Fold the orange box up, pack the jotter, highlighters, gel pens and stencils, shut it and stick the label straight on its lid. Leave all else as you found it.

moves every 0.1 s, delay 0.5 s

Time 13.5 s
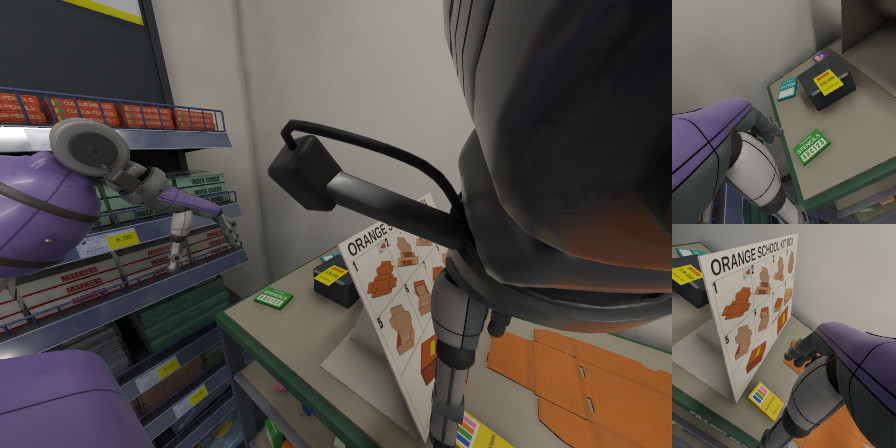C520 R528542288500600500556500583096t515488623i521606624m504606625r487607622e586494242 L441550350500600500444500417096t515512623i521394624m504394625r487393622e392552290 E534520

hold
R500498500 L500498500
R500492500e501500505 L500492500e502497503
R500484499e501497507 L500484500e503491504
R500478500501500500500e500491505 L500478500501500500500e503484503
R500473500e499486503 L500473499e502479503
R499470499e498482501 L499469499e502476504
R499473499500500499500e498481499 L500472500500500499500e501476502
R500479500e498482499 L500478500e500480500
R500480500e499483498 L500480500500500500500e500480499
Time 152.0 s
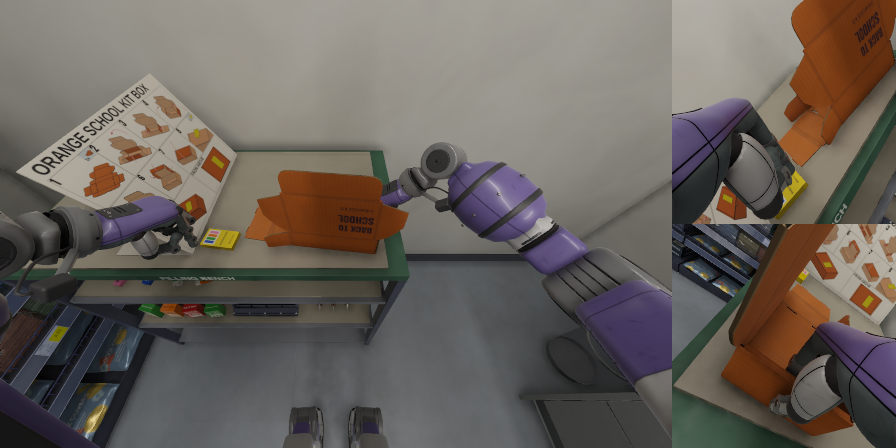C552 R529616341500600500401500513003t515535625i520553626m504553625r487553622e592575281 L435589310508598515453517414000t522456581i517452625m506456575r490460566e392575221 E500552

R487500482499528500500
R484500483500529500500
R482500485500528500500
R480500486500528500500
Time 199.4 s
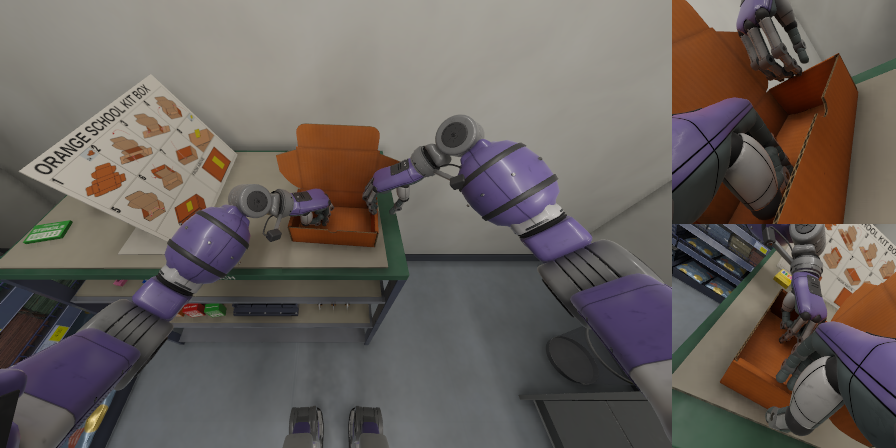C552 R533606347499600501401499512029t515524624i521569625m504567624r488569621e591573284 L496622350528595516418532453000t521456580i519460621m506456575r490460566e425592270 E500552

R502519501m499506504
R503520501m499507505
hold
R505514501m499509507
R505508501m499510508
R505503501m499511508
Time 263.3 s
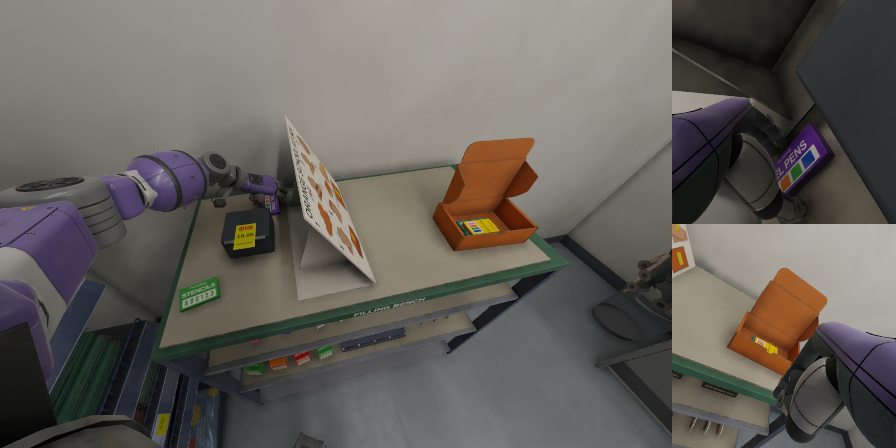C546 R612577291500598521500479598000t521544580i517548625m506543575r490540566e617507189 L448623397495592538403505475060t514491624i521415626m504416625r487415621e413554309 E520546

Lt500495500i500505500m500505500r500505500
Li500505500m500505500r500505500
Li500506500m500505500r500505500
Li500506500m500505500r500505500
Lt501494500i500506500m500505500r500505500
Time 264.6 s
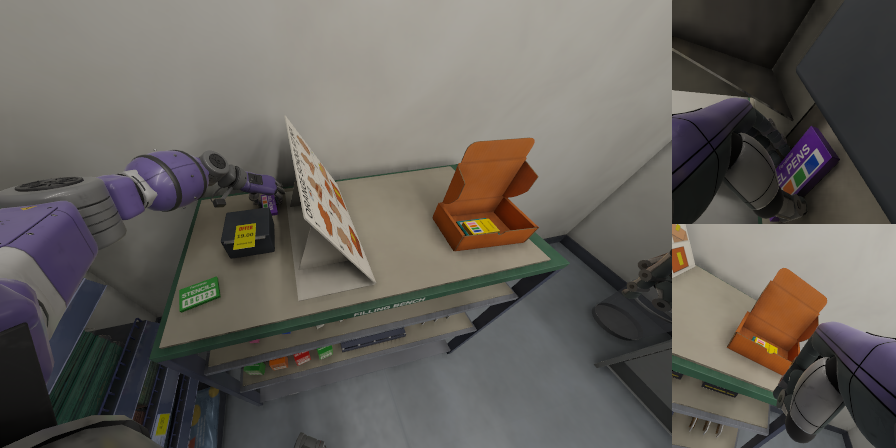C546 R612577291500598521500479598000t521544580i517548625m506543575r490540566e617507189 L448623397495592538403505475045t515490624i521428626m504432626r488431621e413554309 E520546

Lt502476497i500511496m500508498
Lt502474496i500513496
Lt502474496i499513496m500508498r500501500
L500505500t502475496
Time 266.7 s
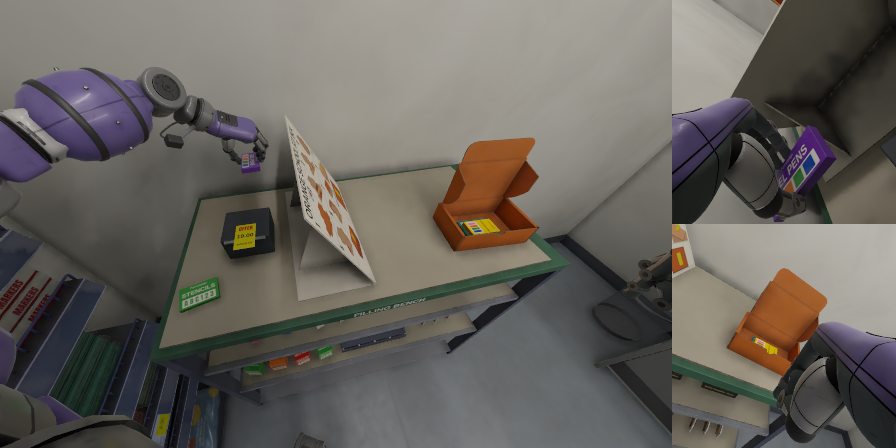C546 R612577291500598521500479598000t521544580i517548625m506543575r490540566e617507189 L447575387497593538404508474038t514487624i521433626m504436626r488442621e398535299 E520546

L549473463491486481500
L547476466492487481500
L541479470493488483500
L525487482495492489500
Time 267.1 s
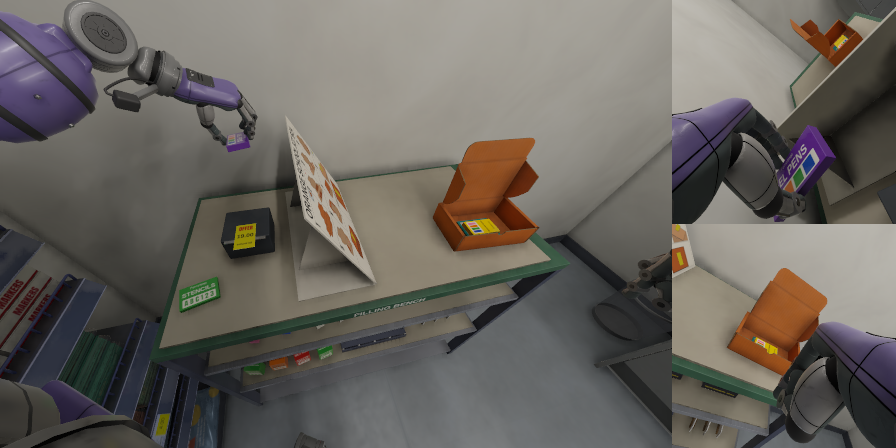C546 R612577291500598521500479598000t521544580i517548625m506543575r490540566e617507189 L452554371505594533408517465038t515487624i521433626m504436625r488442621e391530289 E520546

L509496494
hold
Lt501483498i500511497m500506498
hold
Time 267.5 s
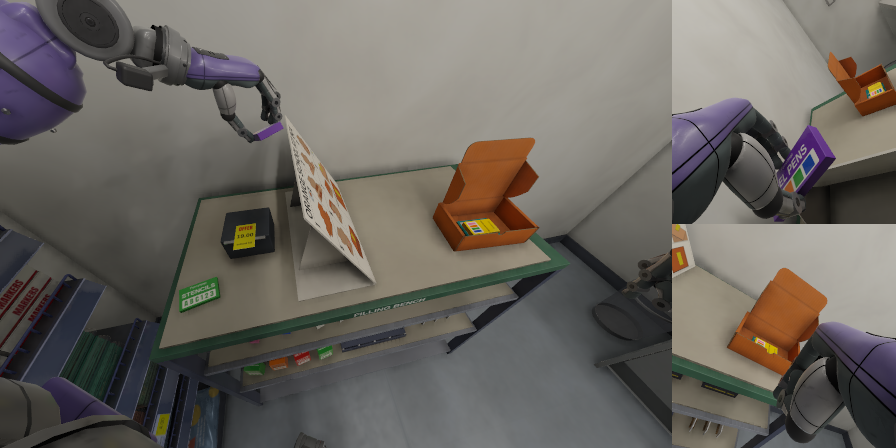C546 R612577291500598521500479598000t521544580i517548625m506543575r490540566e617507189 L473543356524594525424535445038t514487624i521433626m504436625r488442621e389529286 E520546

hold
L500500500 B500499501
B500497502
B501494504
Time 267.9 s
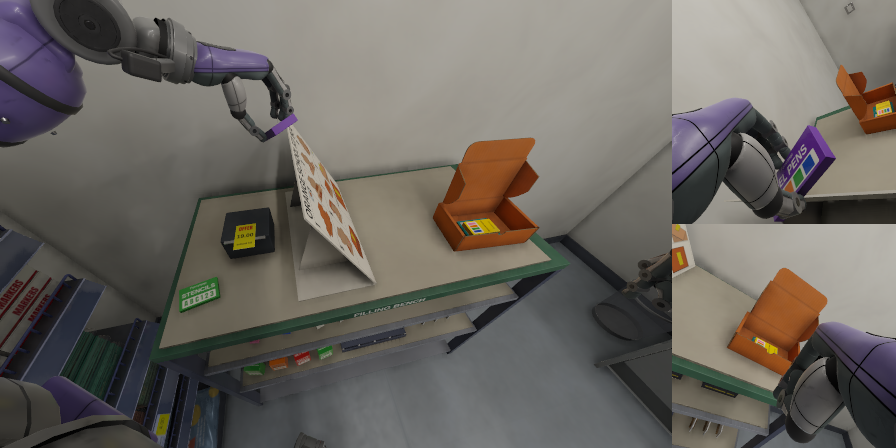C546 R612577291500598521500479598000t521544580i517548625m506543575r490540566e617507189 L477541353529593524429538440038t514487624i521433626m504436625r488442621e389529286 E520546

B502491507
B503487510
B503484512
B503481514
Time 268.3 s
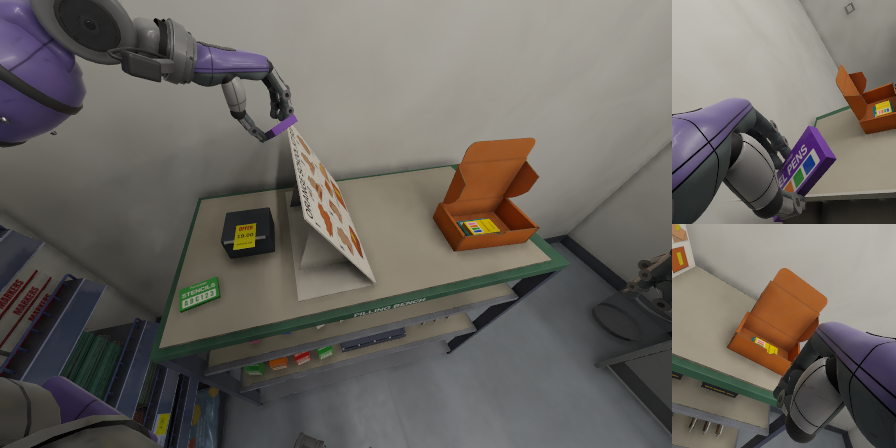C546 R612577291500598521500479598000t521544580i517548625m506543575r490540566e617507189 L477541353529593524429537440038t514487624i522433626m504436625r488442621e389529286 E520546

B504479516
B505476518
L501500500 B505474520
B505471522
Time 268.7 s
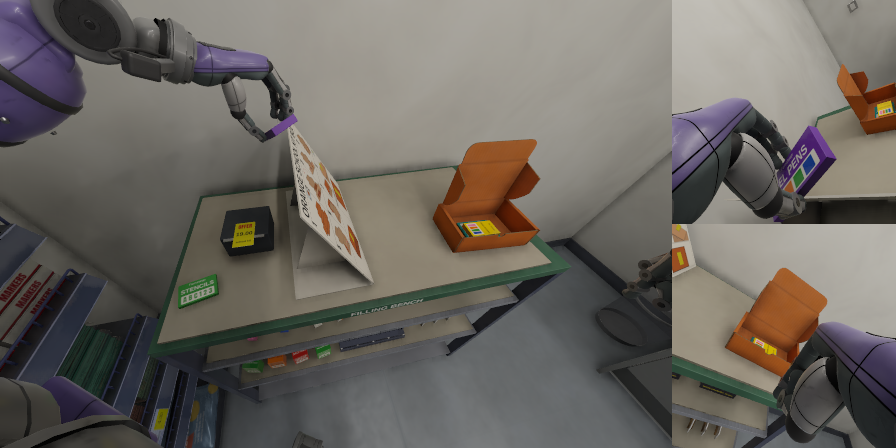C546 R612577291500598521500479598000t521544580i517548625m506543575r490540566e617507189 L477541353529593524429538441038t514487624i522433626m504436625r488442621e389529286 E520546

B506469524
B507467525
B507465527
B507463527
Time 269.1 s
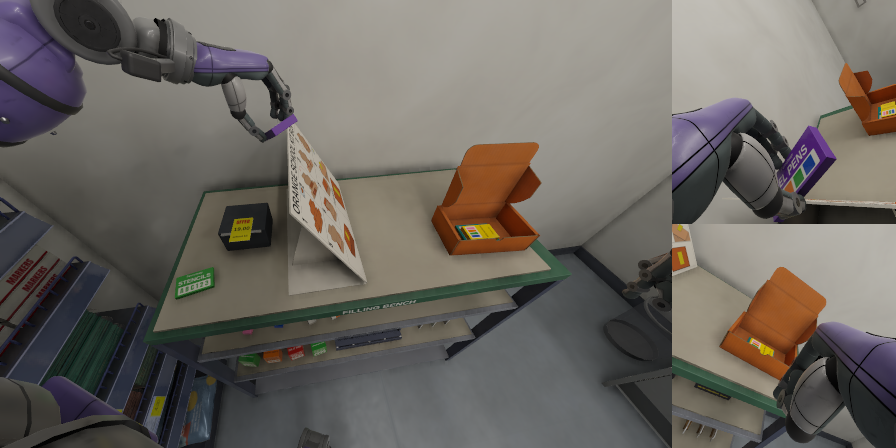C546 R612577291500598521500479598000t521544580i517548625m506543575r490540566e616507188 L477541353529593524429538441038t514487624i522433626m504436625r488442621e388529287 E520546

B507462528
B508460530
B508461530
B508460531
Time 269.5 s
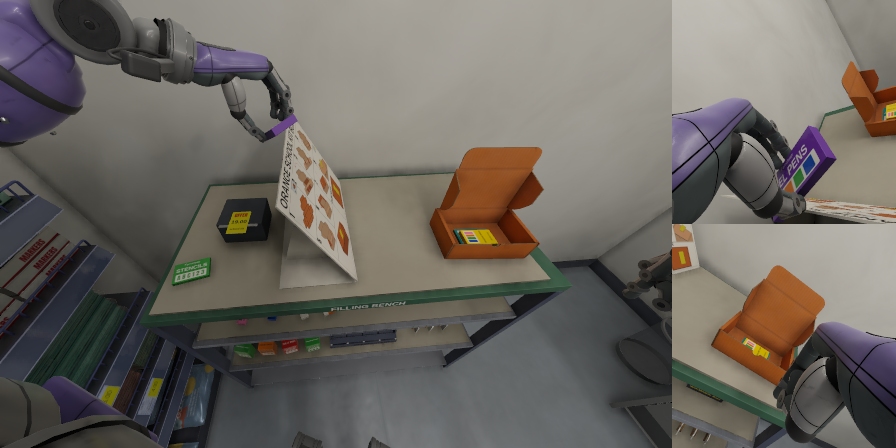C546 R612577291500598521500479598000t521544580i517548625m506543575r490540566e617507189 L477541353529593524429538441038t514487624i522433626m504436625r488442621e389529286 E520546

B508459531
B508459531
B508459531
Lt502483498m500507497 B509459531
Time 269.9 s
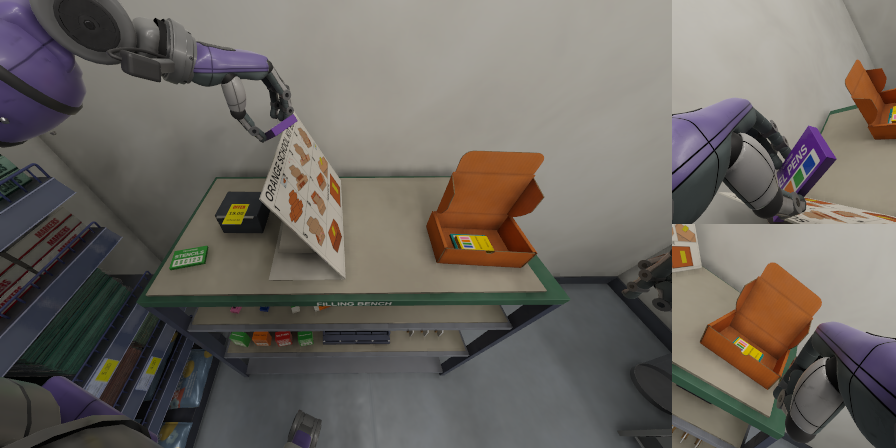C546 R612577291500598521500479598000t521544580i517548625m506543575r490540566e615507188 L477540353529593524429538441038t514487624i522433626m504436625r488442621e387529288 E520546

B509460531
B508461530
B507463528
B507464527
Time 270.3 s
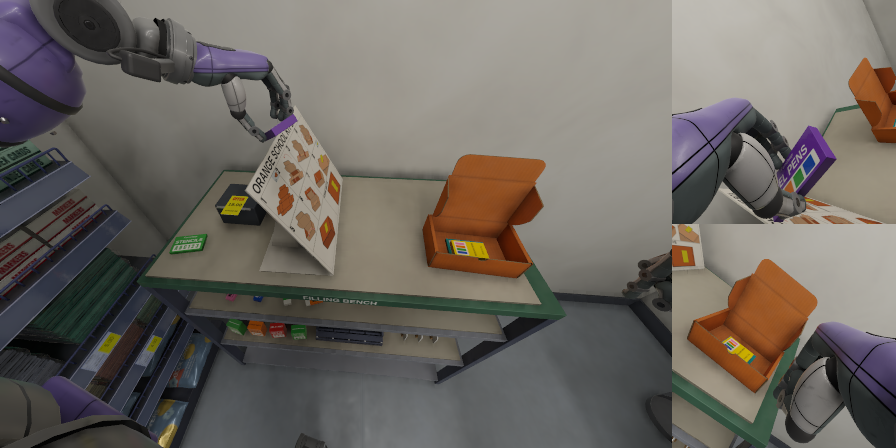C546 R612577291500598521500479598000t521544580i517548625m506543575r490540566e614507188 L477540353529593524429538441038t514487624i522433626m504436625r488442621e387529288 E520546

B507465526
B506467525
B506469524
B506472522
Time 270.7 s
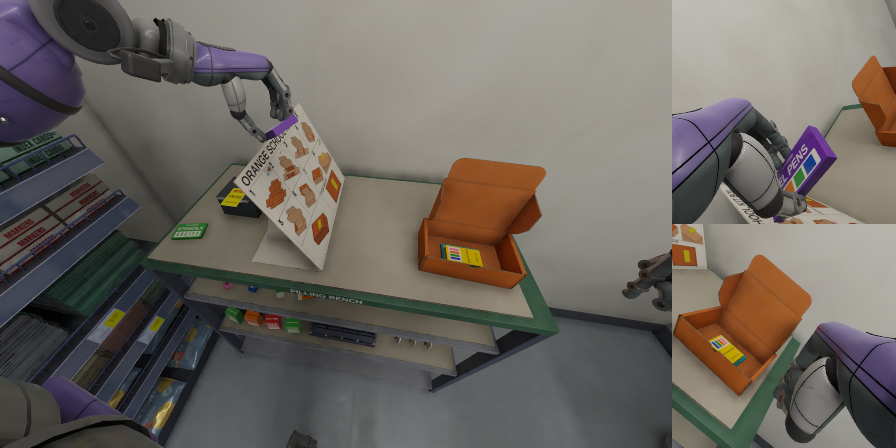C546 R612577291500598521500479598000t521544580i517548625m506543575r490540566e614507188 L477541353529593524429537440038t515488624i522433626m504436625r488442621e387529287 E520546

B505474520
B504476518
B504479516
B503482513
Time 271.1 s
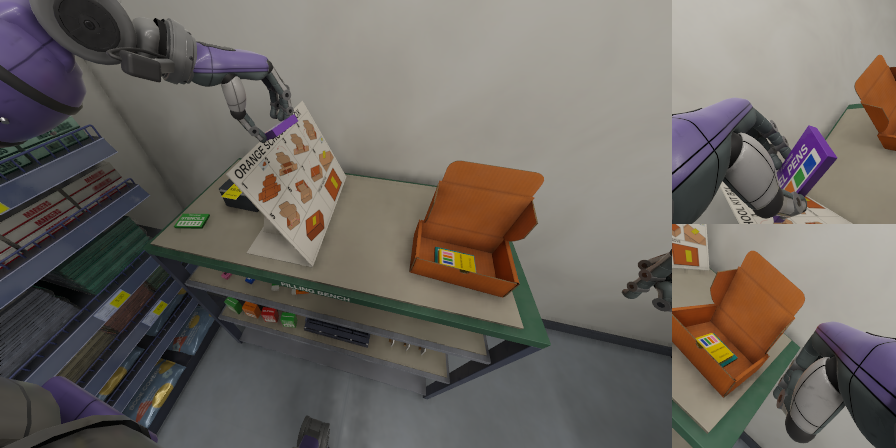C546 R612577291500598521500479598000t521544580i517548625m506543575r490540566e615507188 L477541353529593524429537440038t515488624i522433626m504436625r488442621e387529287 E520546

B503485511
B502488509
B502492507
B501495504
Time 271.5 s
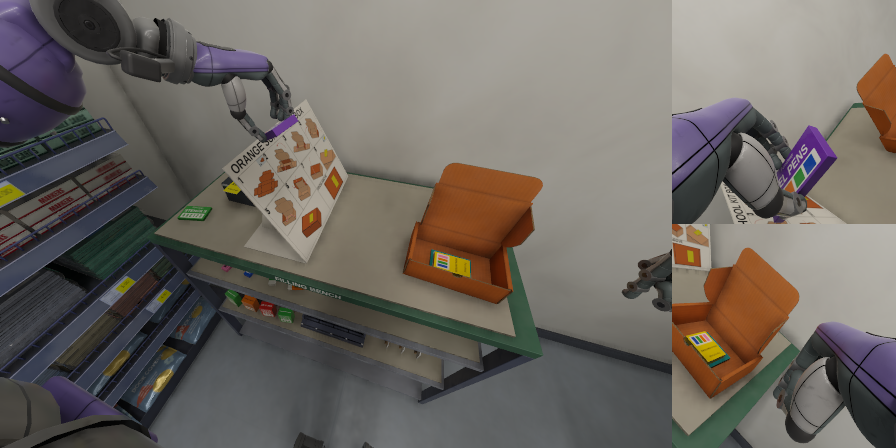C546 R612577291500598521500479598000t521544580i517548625m506543575r490540566e617507189 L477540353529593524429537441038t515488624i522433626m504436625r488442621e388529286 E520546

hold
hold
hold
L523512489499496505500
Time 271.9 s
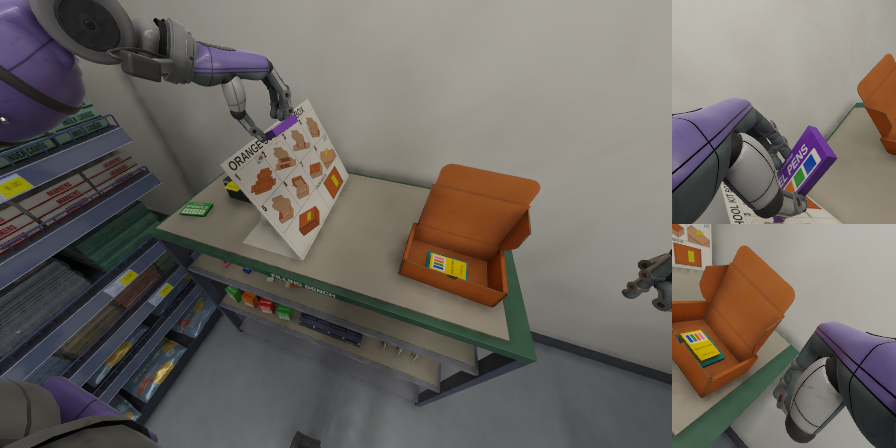C546 R612577291500598521500479598000t521544580i517548625m506543575r490540566e617507189 L477541353529593524429537440038t515488624i522433626m504436625r488442621e388529286 E520546

L548523479498491510500
L561528474499489512500t500481498i499511497
L559526475499489511500t500479497i499512497m501508497
L558527474499489511500t501477496i499513496e564498557
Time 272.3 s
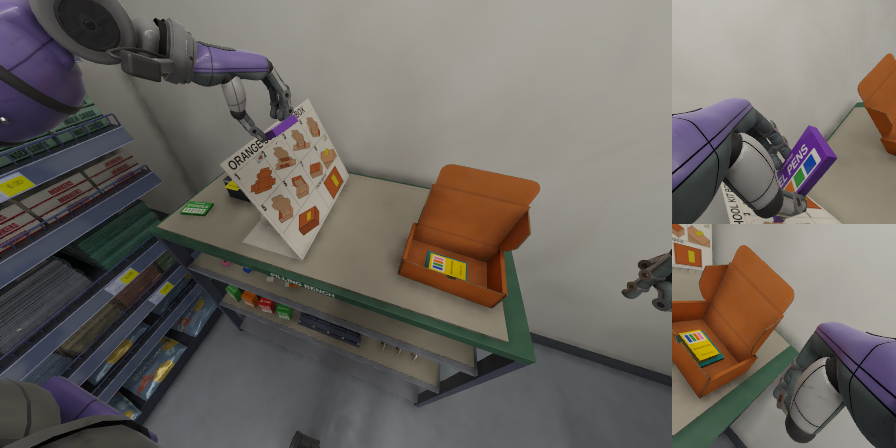C546 R612577291500598521500479598000t521544580i517548625m506543575r490540566e617507189 L477541353529593524429537440038t515488624i522433626m504436625r488442621e389529286 E520546

L558527473499489511500t501476496i499514496e577495554
L558527474499489511500m500509496e587496545
L559528474498489511500e596498534
L559528473498489511500e599499521
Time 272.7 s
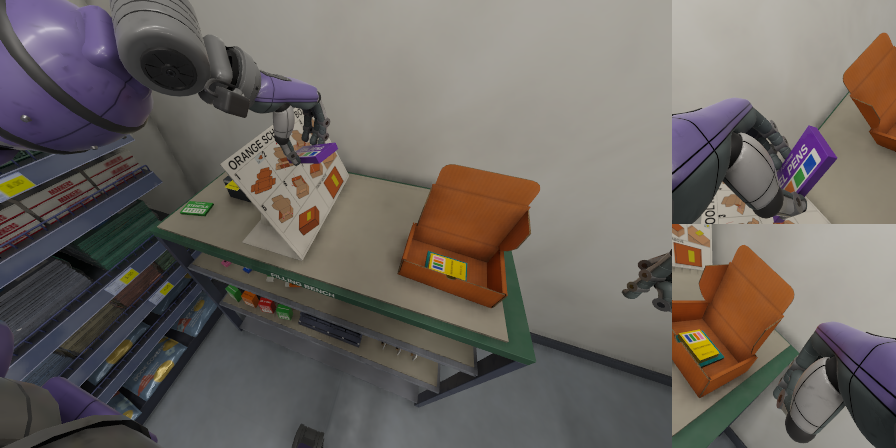C546 R612577291500598521500479598000t521544580i517548625m506543575r490540566e617507189 L495550345513596524432527432038t515488624i521433626m504436625r488442621e397530298 E520546

L558529473498490512500e596489508
L558528473499490512500e593475494
L557528475499490511500e589477483
L555534481499492508500e578497478
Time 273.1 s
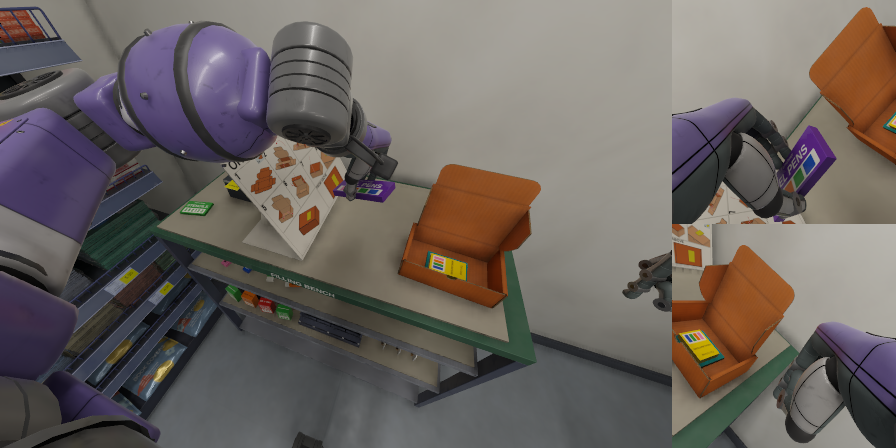C546 R612577291500598521500479598000t521544580i517548625m506543575r490540566e617506189 L521563333492597523442514420038t515487624i521433626m504436625r488442621e438528323 E520546

L550542490499494506500e561527479
L546548501e545551480
L540551510e530558482
L535544521e522547483
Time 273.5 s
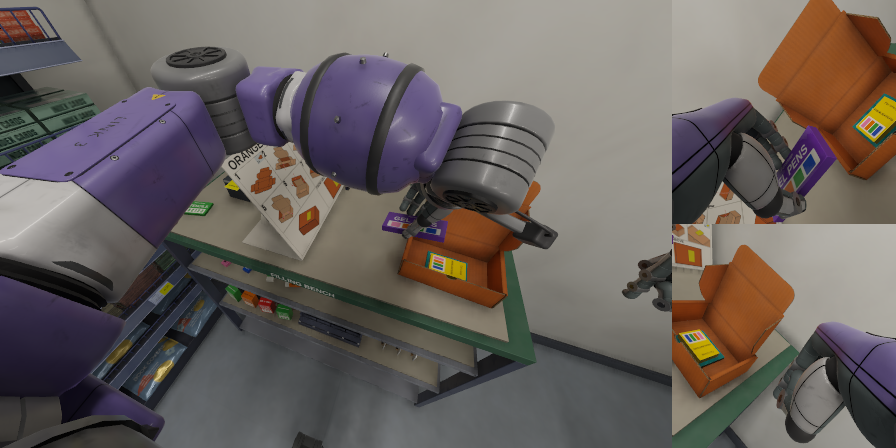C546 R612577291500598521500479598000t521544580i517548625m506543575r490540566e617506189 L542573323474595518453504412038t515487624i521433626m504436625r488442621e468524324 E520546

L531530529e518533483
L523522529e513523485
L514522523e508521488
L507528516e504523490
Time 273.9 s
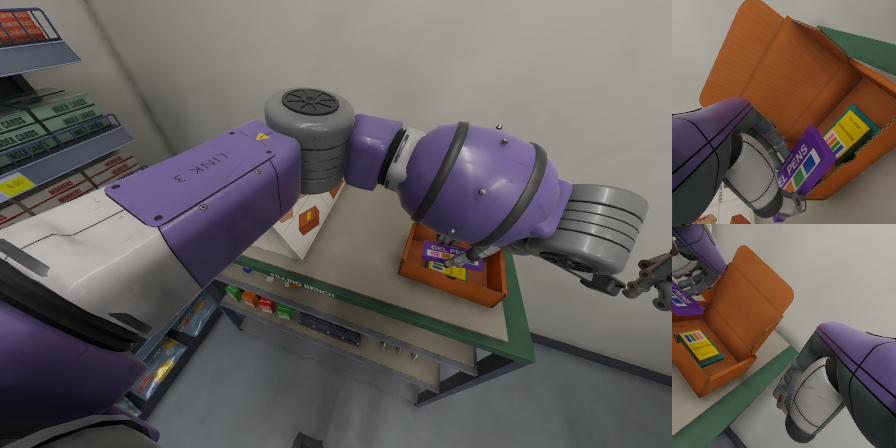C546 R612577291500598521500479598000t521544580i517548625m506543575r490540566e617506189 L561591320465593515460500408038t515487624i521433626m504436625r488442621e495532316 E520546

L504535509e503524491
L501530505
L501523503
L501511502
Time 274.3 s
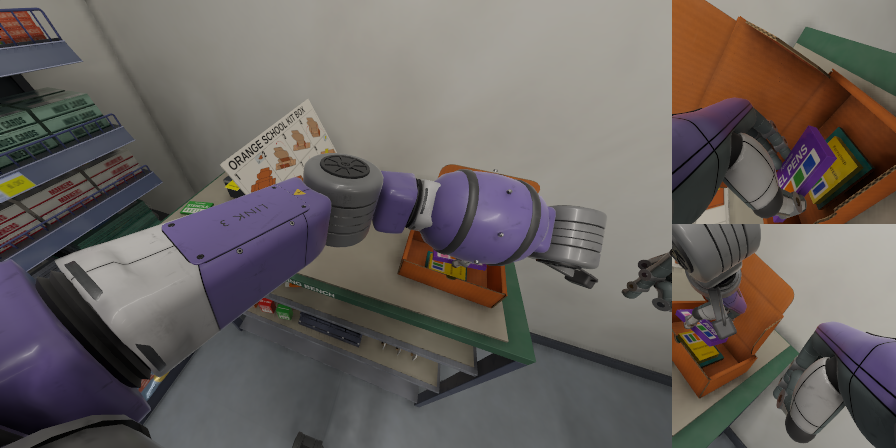C546 R612577291500598521500479598000t521544580i517548625m506543575r490540566e617507189 L573604332465593515460500408038t515487624i521433626m504436625r488442621e505549307 E520546

Lt500483498i499510497m501507497
Lt500480497i499511497
Lt500478497i499512497m501508498
Lt500482498i500509498m501506499
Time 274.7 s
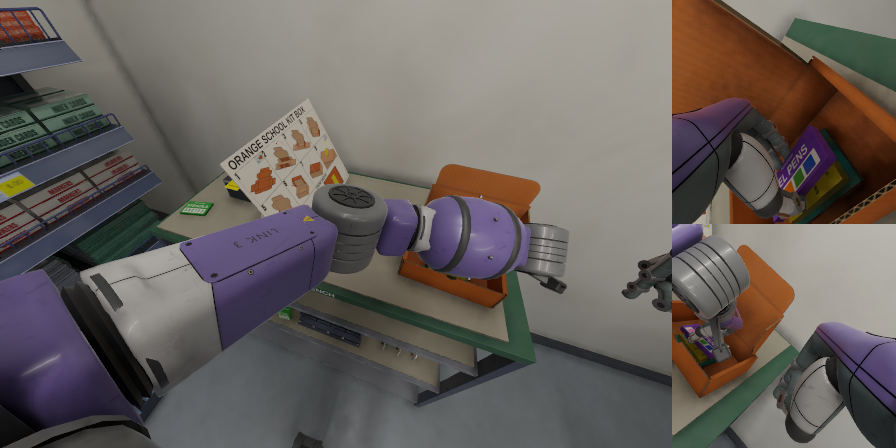C546 R612577291500598521500479598000t521544580i517548625m506543575r490540566e617506189 L574615334466593515459500409038t515487624i521433626m504436625r488442621e506555304 E520546

L499504500t500494500i500503500m500502500
Lt500501500i500499500m500499500r500499500
Lt500501500i500499500m500498500r500498500
Lt500501500i500498500m500497501r500497500
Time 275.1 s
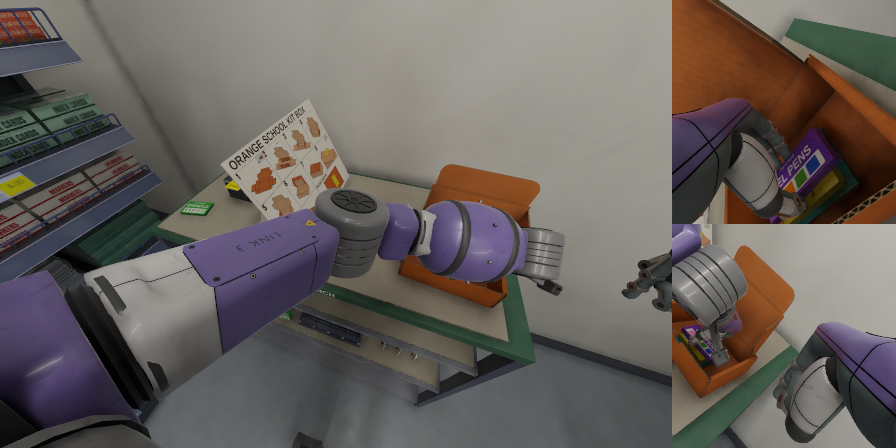C546 R612577291500598521500479598000t521544580i517548625m506543575r490540566e617506189 L575616334466593516459501409038t515488624i521434626m504437624r488442621e507556303 E520546

Lt500501500i500497500m500496501r500497500
Lt500504499i500493499m500491501r500493500
Lt500503499i500489499m501486500r500489500
Lt500501500i500491500m501488501r500488500
Lt500497500i500495500m500494501r500488500
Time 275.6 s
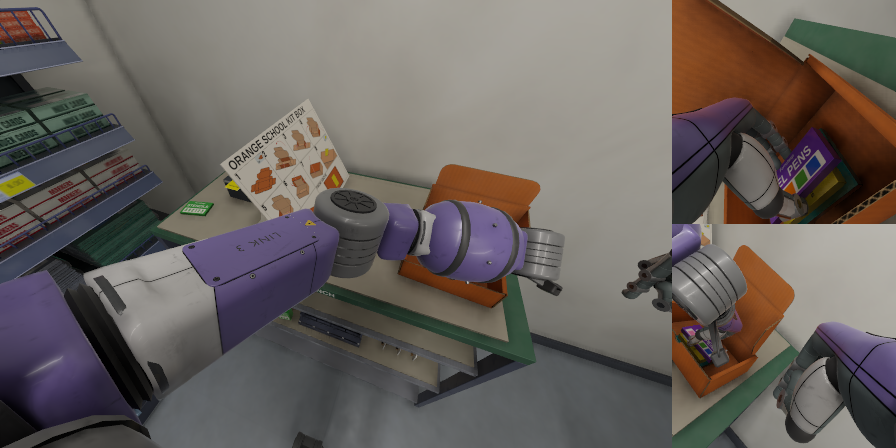C546 R612577291500598521500479598000t521544580i517548625m506543575r490540566e617506189 L575617334466593516459501409041t515491625i521433626m503437623r488441621e506556303 E520546

Lt500495501r500491500
Lt500494500
Lt500494500
hold
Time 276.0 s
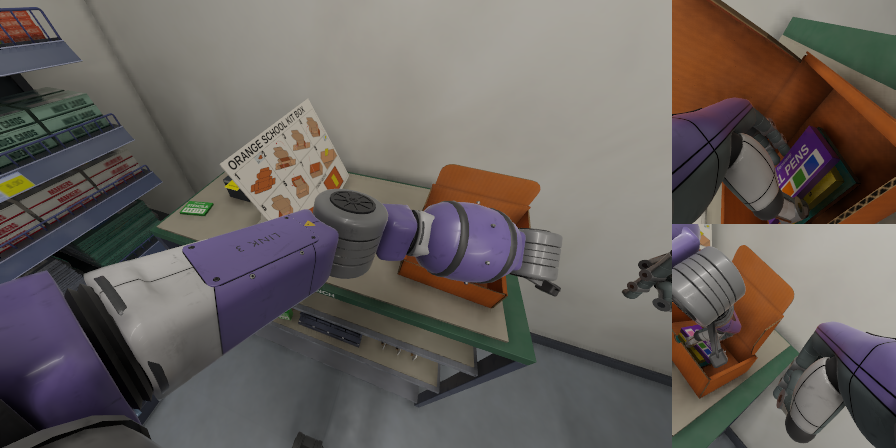C546 R612577291500598521500479598000t521544580i517548625m506543575r490540566e617506189 L574617334466593515459500409052t515493624i521426625m504427624r488434621e506556303 E520546

hold
hold
hold
L495474497500501499500t500505500i500495500m500494500r500495500
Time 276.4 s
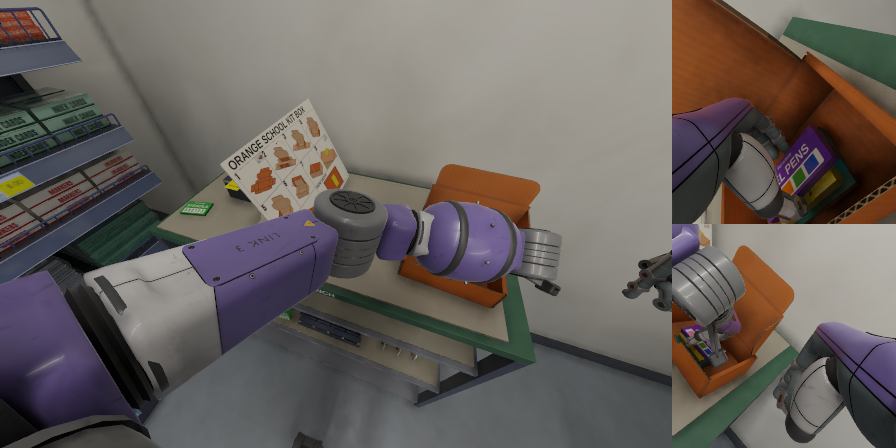C546 R612577291500598521500479598000t521544580i517548625m506543575r490540566e617506189 L574617334466593515459500409054t515490624i521421625m504421625r488421621e506556303 E520546

L489449494499502496500t500512500i500489500m500489500r500489500
L477446489499504491500t500514500i500486500m500486500r500486500
L465459484498506488500
L456464485498506487500
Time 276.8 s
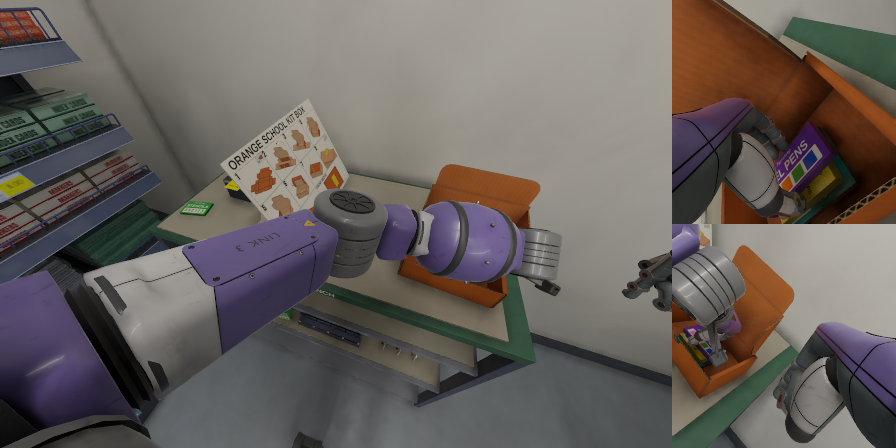C546 R612577291500598521500479598000t521544580i517548625m506543575r490540566e617506189 L574617334466593515459500409050t515486624i521421625m504421625r488421621e506556303 E520546

L449462494499504487500
L444460504500502489500
L443461513501500492500
L442460518501498493500e435484508
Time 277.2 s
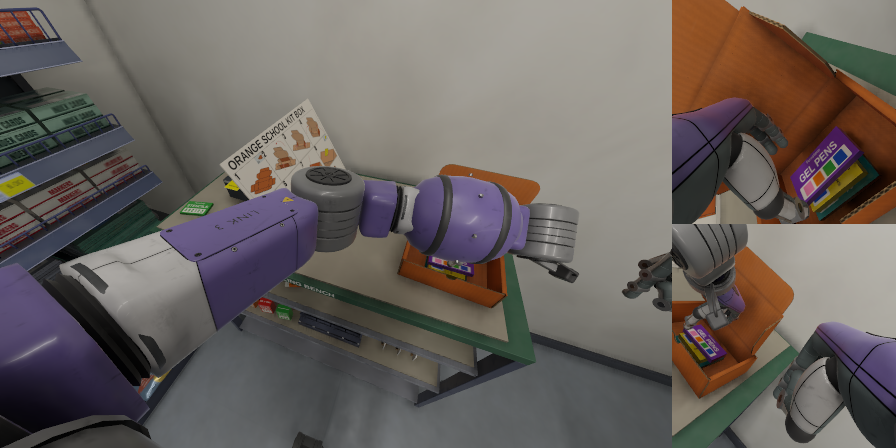C546 R612577291500598521500479598000t521544580i517548625m506543575r490540566e617506189 L568600331475596516455503411074t515498624i521409626m504409625r488409622e491551315 E520546

L444462519501498494500e437482502
L445462519502498494500e437482496
L444461520502498494500e436483490
L444462520502498494500e437484484
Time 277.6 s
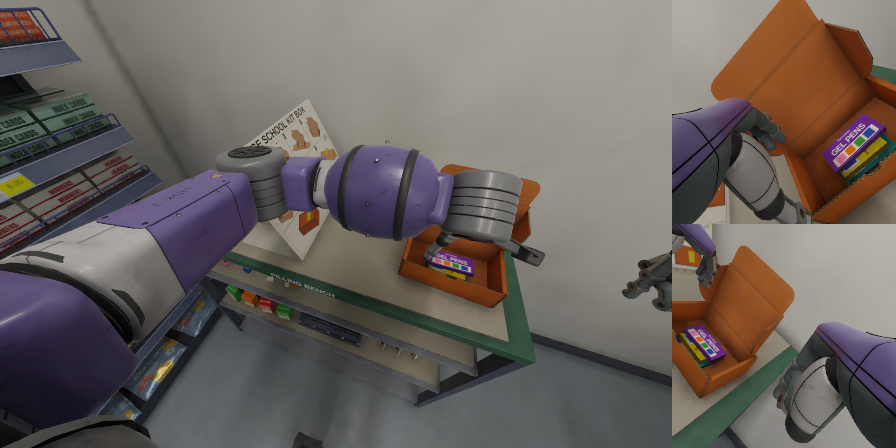C546 R612577291500598521500479598000t521544580i517548625m506543575r490540566e617506189 L551587329492598516451510413079t515501624i521406625m504407625r488406622e471550322 E520546

L443464521502498495500e438485478
L442468523502497496500e440486472
L441473526501497497500
L440479528500497498500
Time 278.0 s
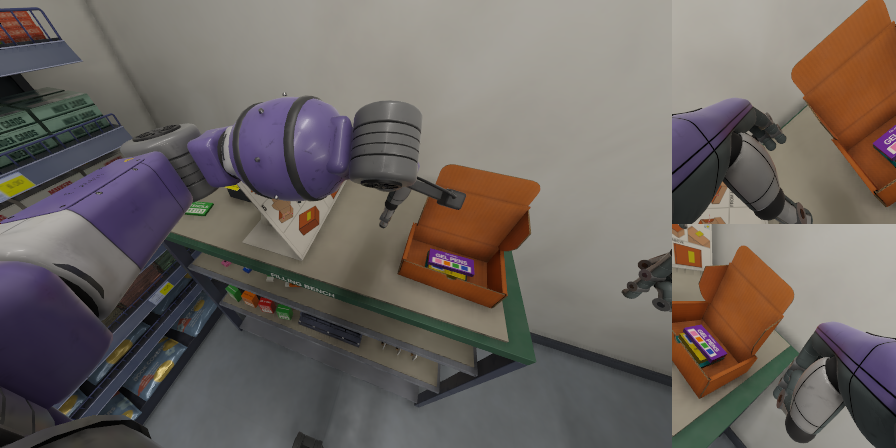C546 R612577291500598521500479598000t521544580i517548625m506543575r490540566e617506189 L528571337502598519455518413079t515501624i521406625m504407625r488406622e443543324 E520546

L440482529500496499500
L440484529501496500500
L439485530501496500500
L438488528500495500500
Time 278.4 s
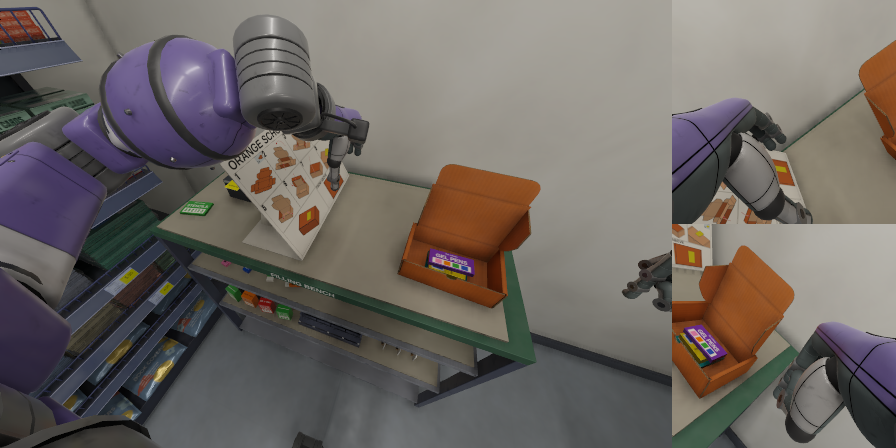C546 R612577291500598521500479598000t521544580i517548625m506543575r490540566e617506189 L501554347509597522460524412079t515501624i521406625m504407625r488406622e412536311 E520546

L436493527499495501500
L437500525498495501500
L437506524497494501500
L436513524497494501500
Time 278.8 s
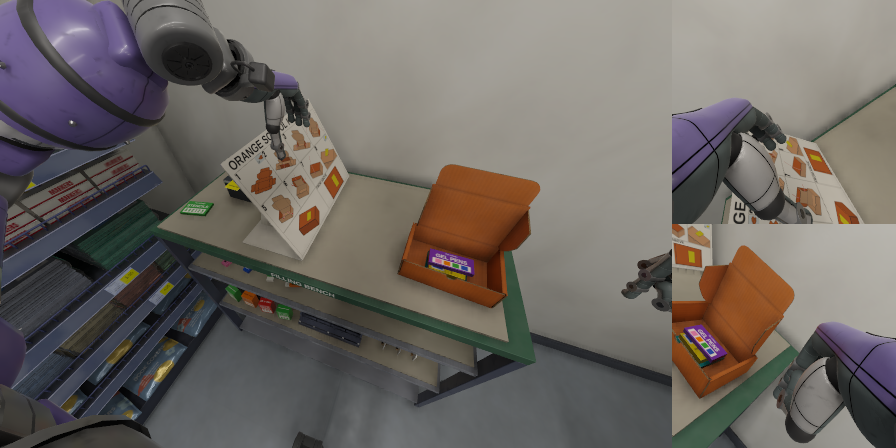C546 R612577291500598521500479598000t521544580i517548625m506543575r490540566e617506189 L476547359509597523464525410079t515501624i521406625m504407625r488406622e396533297 E520546

L439524522496494502500
L444533519496495502500
L448539518496496501500
L449543517495496501500
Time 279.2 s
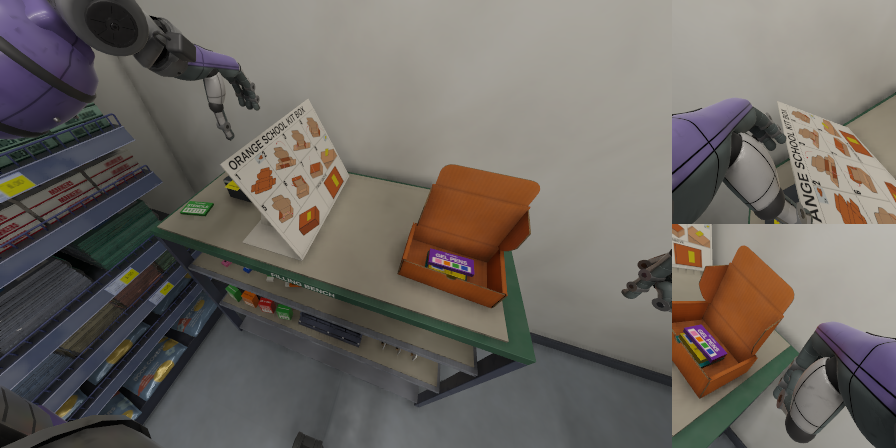C546 R612577291500598521500479598000t521544580i517548625m506543575r490540566e617506189 L453544369508597522470523408079t515501624i521406625m504407625r488406622e390531289 E520546

L449546517495496501500
L452547516496497502500
L456550515496497502500
L461554514496497501500
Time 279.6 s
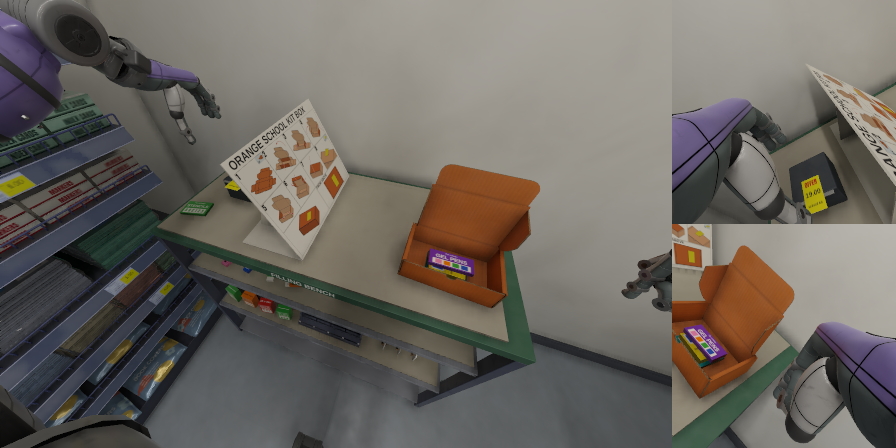C546 R612577291500598521500479598000t521544580i517548625m506543575r490540566e617506189 L428553378504598517477518404079t515501624i521406625m504407625r488406622e387531283 E520546

L467558513496497501500e513514519
L472556511497498501500
L476550509498498501500
L483538505498498501500
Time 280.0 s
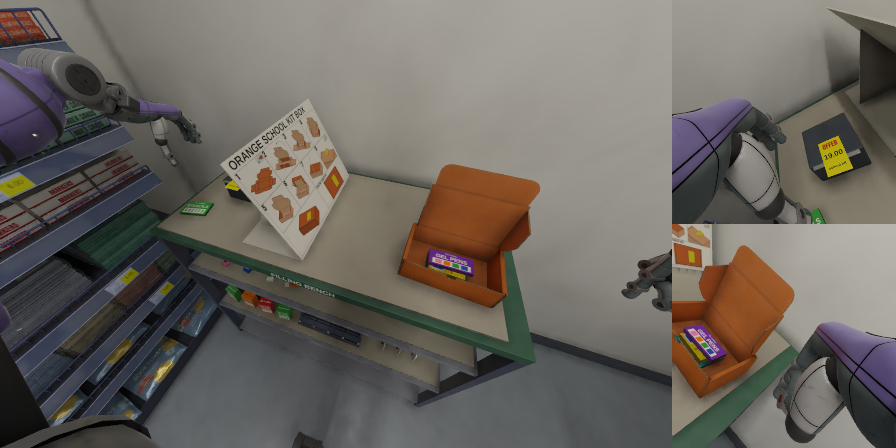C546 R612577291500598521500479598000t521544580i517548625m506543575r490540566e617506189 L407572385503599510481511402079t515501624i521406625m504407625r488406622e387533284 E520546

L492517503
hold
L500500500
hold
